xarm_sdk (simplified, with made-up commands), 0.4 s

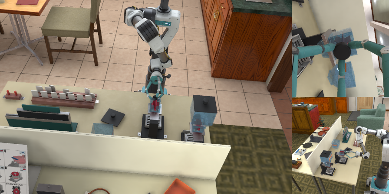R 544 24 169, 99 8 -7, 11 -71 69, 28, tips 0 -17 198, 21 12 199, -16 13 199. Camera 1705 33 1357, -70 -4 -71, -12 99 6
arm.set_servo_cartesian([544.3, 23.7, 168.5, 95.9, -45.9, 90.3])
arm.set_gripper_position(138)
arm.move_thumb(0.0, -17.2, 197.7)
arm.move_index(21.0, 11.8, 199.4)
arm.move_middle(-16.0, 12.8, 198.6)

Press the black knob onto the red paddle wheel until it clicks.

arm.set_servo_cartesian([542.4, 22.1, 167.8, 95.1, -31.6, 90.9])
arm.set_gripper_position(68)
arm.move_thumb(0.0, -10.1, 195.2)
arm.move_index(10.0, 5.6, 195.8)
arm.move_middle(-5.8, 6.3, 195.6)
